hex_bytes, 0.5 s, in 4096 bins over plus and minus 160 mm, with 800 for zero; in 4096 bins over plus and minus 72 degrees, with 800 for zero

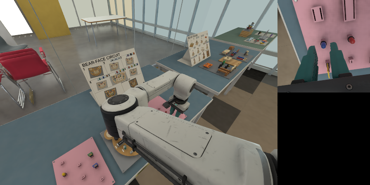R 208 526 387, 0 100 0, -63 0 77, 25. Base. Camera 585, 0 67 74, 100 0 0

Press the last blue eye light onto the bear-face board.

8057FE918800800800BAF800800800
